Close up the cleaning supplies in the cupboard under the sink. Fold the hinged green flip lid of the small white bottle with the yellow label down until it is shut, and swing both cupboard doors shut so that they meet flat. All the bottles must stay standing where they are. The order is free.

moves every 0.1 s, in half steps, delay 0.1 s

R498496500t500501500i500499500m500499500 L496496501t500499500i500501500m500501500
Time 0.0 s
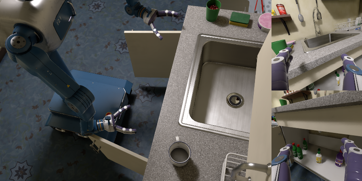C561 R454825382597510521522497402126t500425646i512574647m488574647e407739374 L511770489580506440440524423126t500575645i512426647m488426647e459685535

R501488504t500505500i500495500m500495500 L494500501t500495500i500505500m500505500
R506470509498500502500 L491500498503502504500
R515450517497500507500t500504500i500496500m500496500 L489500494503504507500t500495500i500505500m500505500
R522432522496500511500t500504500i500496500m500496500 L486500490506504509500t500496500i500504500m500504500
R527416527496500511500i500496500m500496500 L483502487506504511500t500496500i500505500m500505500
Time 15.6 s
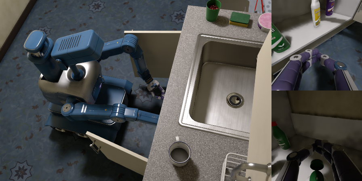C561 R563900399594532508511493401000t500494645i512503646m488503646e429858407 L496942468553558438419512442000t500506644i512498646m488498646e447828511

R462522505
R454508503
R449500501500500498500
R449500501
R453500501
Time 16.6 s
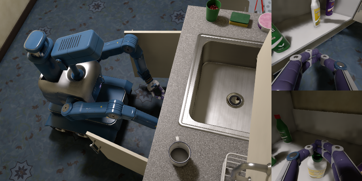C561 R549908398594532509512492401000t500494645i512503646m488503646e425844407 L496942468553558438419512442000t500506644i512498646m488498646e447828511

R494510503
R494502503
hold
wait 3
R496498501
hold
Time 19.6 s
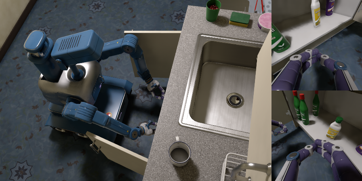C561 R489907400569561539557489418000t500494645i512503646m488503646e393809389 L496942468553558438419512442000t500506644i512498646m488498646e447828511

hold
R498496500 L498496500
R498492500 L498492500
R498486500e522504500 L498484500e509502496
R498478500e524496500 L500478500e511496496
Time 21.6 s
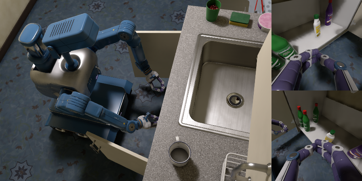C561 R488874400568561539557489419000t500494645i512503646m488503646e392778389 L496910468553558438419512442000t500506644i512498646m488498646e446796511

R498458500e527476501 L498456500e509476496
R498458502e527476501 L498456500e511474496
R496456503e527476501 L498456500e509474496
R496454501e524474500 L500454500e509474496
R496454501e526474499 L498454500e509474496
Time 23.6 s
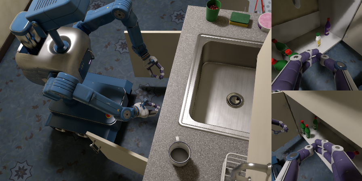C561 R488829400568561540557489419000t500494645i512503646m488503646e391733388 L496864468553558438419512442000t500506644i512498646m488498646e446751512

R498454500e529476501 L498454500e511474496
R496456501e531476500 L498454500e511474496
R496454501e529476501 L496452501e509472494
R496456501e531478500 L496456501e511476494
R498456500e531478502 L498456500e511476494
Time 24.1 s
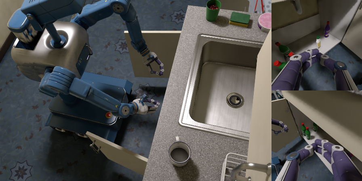C561 R488818400568562540557489419000t500494645i512503646m488503646e391721388 L496853468553558438419512442000t500506644i512498646m488498646e446739512

R496460501e533480502 L498460500e513480494
R496464501e535482500 L496464501e515484493
R496470501e536488499 L496470501e517490493
R496478501e535496502 L498478500e515498493
R496484501e531506502 L498484500e511504494
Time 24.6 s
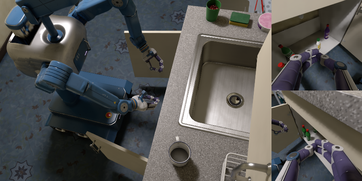C561 R488808400568562540557489419000t500494645i512503646m488503646e392711388 L496844468553558438419512442000t500506644i512498646m488498646e447730511

hold
hold
hold
hold
R498496500 L498496500
R498486500e531510502 L496486501e509506496
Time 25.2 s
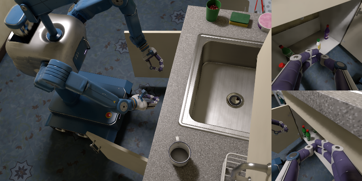C561 R488807400568562540557489419000t500494645i512503646m488503646e392709388 L496842468553558438419512442000t500506644i512498646m488498646e447728511

R496472503e531496502 L496472501e511492496
R496458503e531482502 L496458501e509478494
R496448501e527476503 L496448501e507470497
R496446501e527474503 L498446500e506468497
R496452501e529478503 L496452501e507472497
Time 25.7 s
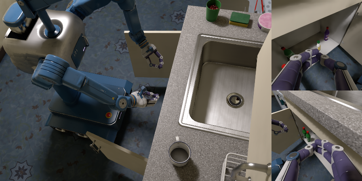C561 R489797400568561540557489419000t500494645i512503646m488503646e391701388 L496833468553558438419513442000t500506644i512498646m488498646e447720512

R496456501e531478502 L496454501e509474494
R496460501e533480500 L496458501e513478494
R496456501e533478502 L498456500e511476494
R496454501e533478502 L498456500e511476494
R496458501e533480502 L496458501e511478494
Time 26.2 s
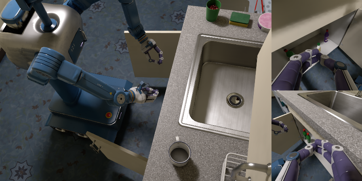C561 R489786400568562540557489419000t500494645i512503646m488503646e391690388 L496821468553558438419513442000t500506644i512498646m488498646e446708512

R496462501e535482502 L496462501e513482494
R496472501e541488501 L498470500e517490493
R496486501
L496496501
hold
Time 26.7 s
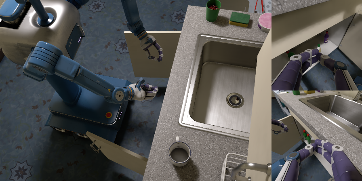C561 R489779400568562540557489419000t500494645i512503646m488503646e392681388 L496815468553558438419512442000t500506644i512498646m488498646e447700511

hold
hold
R489508486502498500500 L503498518498504498500
R480522469502496500500 L513500536498508498500
R470536449502494500500 L524500561496512499500
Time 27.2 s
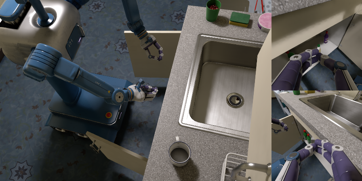C561 R488781398568561541558490419000t500494645i512503646m488503646e391682386 L497814470552557437418512444000t500506644i512498646m488498646e448701514

R463546434502492500500 L529498578493516497500
R459554422502490500500 L532500594493518497500
R454558417502490500500 L533500602493520497500
R453558413502490500500 L532502606495518497500
R451558411502490500500 L527504611498518498500
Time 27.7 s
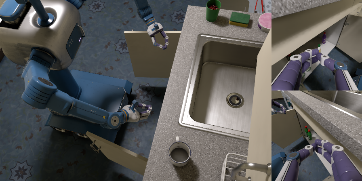C561 R478794380565559548565491424000t500494645i512503646m488503646e384696362 L505815492543551426411512456000t500506644i512498646m488498646e449709553

R449558410502490502500 L519502612498518498500
R445554411500490502500 L511502614500518500500
R441546413500490502500 L502502611502518500500
R438542410499490504500 L499502612502518500500
R435534412499492504500 L492504609502516502500
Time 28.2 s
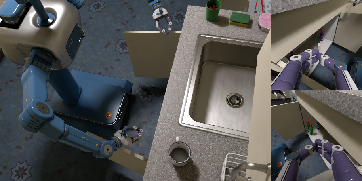C561 R465809357560558556572492431000t500494645i512503646m488503646e375714347 L510817520532550419405513471000t500506644i512498646m488498646e440721577

R433528413499492504500 L485510607504516501500
R432526417498492502500 L471526593505516503500
R428526422498492502500 L457542575507514507500
R422538433497494505500 L442558551508510509500
R424550453497494507500 L434566531508508511500
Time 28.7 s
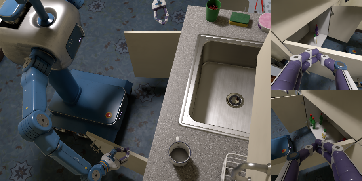C561 R450818337555559559576494436000t500494645i512503646m488503646e370727341 L505824543521553418402511482000t500506644i512498646m488498646e437731583

R423566480499496508500 L429574521510506512500
R429576501500500510500 L432574515510504512500
R432582515500502510500 L434570504510504510500
R437578522499500508500 L442558495510504508500
R451568533499500508500 L457536477
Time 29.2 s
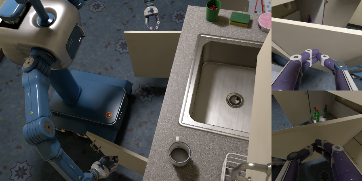C561 R431839333549563561578499438000t500494645i512503646m488503646e369737340 L488845548511561422401503488000t500506644i512498646m488498646e438738583

R471548542 L475514462
R493524548499502504500 L485500450502496502500
R509504549498504502500 L486494448502492502500
R518494554498508500500 L484492436500488502500
R518492562500510500500 L485494430500486500500
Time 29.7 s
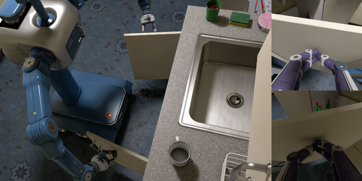C561 R428849344548565559577502436000t500494645i512503646m488503646e371740340 L483849536512564424401501485000t500506644i512498646m488498646e440738581

R526494573500514500500 L487494419500482500500
R535494579500518500500 L492496414500480502500
R543494579500520500500 L500496411500480502500
R550496580502522500500 L506498409500478502500
R557496577500522500500 L512496410500478500500
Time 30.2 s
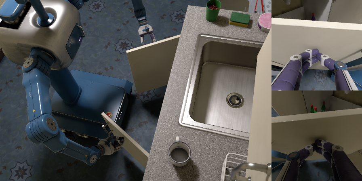C561 R437849361555565553568502427000t500494645i512503646m488503646e374735341 L482849516522564426404500471000t500506644i512498646m488498646e447734571

R560498570500522500500 L518496413500478500500
R565498565500522500500 L525496414500478500500
R571498562500522498500 L533496413500478498500
R577496555500522498500 L540496417500478498500
R583496552500524498500 L546496418500476498500
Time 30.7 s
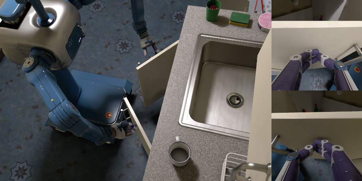C561 R454849379563565542553503415000t500494645i512503646m488503646e397731353 L488849493535565432411499454000t500506644i512498646m488498646e459730543

R588494547500524498500 L550496421500476500500
R589496538498524498500 L554496427498476500500
R591494532498524498500 L561494432498476500500
R592494526500524498500 L563494435500478500500
R591494518500524498500 L563496444500478500500
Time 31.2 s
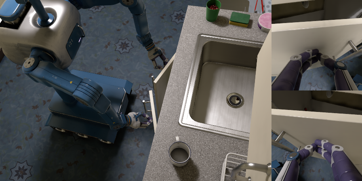C561 R480849390571566526533502405000t500494645i512503646m488503646e418730377 L504849471549565442424498435000t500506644i512498646m488498646e459730513

R583496511500522498500 L558496453500480500500
R568496506500518498500 L549496467500484500500
R555496502500514500500 L540496476502486498500
R540494499498510500500 L530496484502490498500
R530496498498508500500 L522496488500492500500
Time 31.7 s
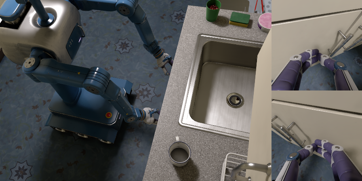C561 R499849392574566514517502401000t500494645i512503646m488503646e426733392 L519849461557566451435499424000t500506644i512498646m488498646e456733500

R520498498500508498500 L517498491500494500500
R514498499500506498500 L513498494500494500500
R506496501 L507496497
R500496502 L500496498
R496496503500500500500
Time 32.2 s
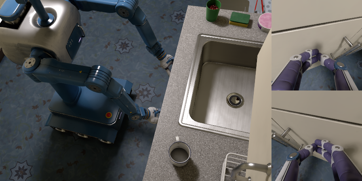C561 R504849391574566510512501401000t500494645i512503646m488503646e427734395 L523849460559566453439499421000t500506644i512498646m488498646e456734498

hold
R494496501 L492498501t500500501i500499500m500499500
R482492499t500485506i500516505m500516505 L483492509t500515506i500484506m500484506
R467486498t500453507i500543507m500543507 L473486519t500547507i500457507m500457507
R449480497t500441503i500563502m500557504 L458480528t500559502i500436501m500436501
R436476496t500447496i500549499m500556496 L448476538t500553496i500449498m500449498
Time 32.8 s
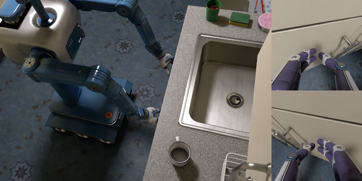C561 R501848390574566509512501401020t500479650i512517651m488517651e426732394 L521848462559566453439499421021t500521650i512483651m488483651e456732499

R428474493t500469493i500537493m500537493 L441472544i500463493m500463493
R428474493t500485495m500520494 L441474544t500515495
R431474492i500510496 L445476541
R438476493 L450478536
R450482495 L460482528
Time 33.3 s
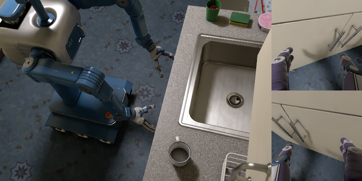C561 R486842388575566509512501401126t500426646i512572648m488572648e421722386 L509842471559566453439499421126t500574646i512428647m488428647e455722505

R465488496 L473486519
R482494499 L484494511
R492498501
hold
hold
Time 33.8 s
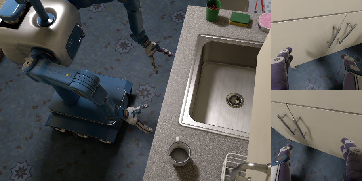C561 R477839387574566510512501401126t500425646i512574647m488574647e418719381 L502839477559566453439499421126t500575645i512426647m488426647e455719508

hold
hold
hold
hold
hold
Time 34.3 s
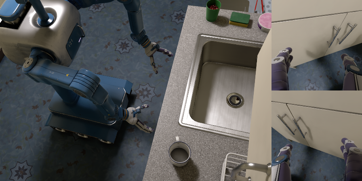C561 R477839387574566510512501401126t500425646i512574647m488574647e418719382 L502839477559566453439499421126t500575645i512426647m488426647e455719508

hold
hold
hold
hold
hold
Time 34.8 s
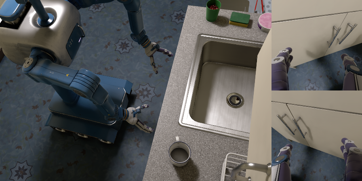C561 R477839387574566510512501401126t500425646i512574647m488574647e418719382 L502839477559566453439499421126t500575645i512426647m488426647e455719508

done
